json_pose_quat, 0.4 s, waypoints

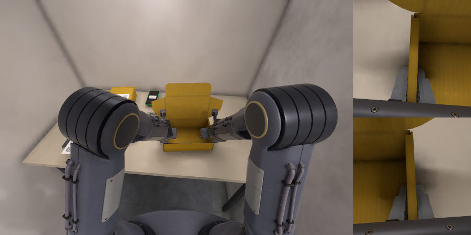R 510 -170 26, 55 -3 -83, 5 -100 7, 12. L 506 62 24, 54 5 -84, 0 -100 -6, 11. Base. Head 0 46. Camera 47 0 630, 70 0 -72, 0 -100 0
{"right": {"position": [0.510, -0.170, 0.026], "rotation": [0.025, 0.957, 0.034, 0.288], "gripper": 0.012}, "left": {"position": [0.506, 0.062, 0.024], "rotation": [0.028, -0.960, 0.010, -0.279], "gripper": 0.011}, "base": [0.000, 0.000, 0.000], "head": [0.000, 0.804]}

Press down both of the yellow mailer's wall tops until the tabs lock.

{"right": {"position": [0.515, -0.166, 0.022], "rotation": [0.019, 0.957, 0.022, 0.290], "gripper": 0.031}, "left": {"position": [0.509, 0.062, 0.022], "rotation": [0.028, -0.957, -0.006, -0.290], "gripper": 0.030}}
